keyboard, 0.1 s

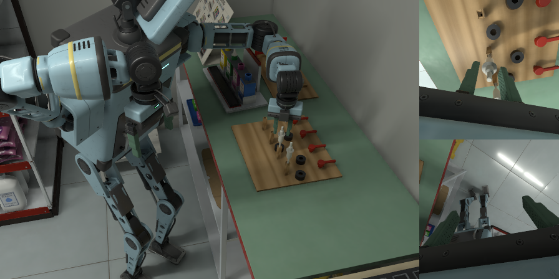R -140 662 747, 0 100 0, -56 0 -83, 110. L 251 948 1105, 0 100 0, 98 0 -22, 34. Base. Camera 1091, 0 67 75, 100 0 0

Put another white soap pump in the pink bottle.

L> x34
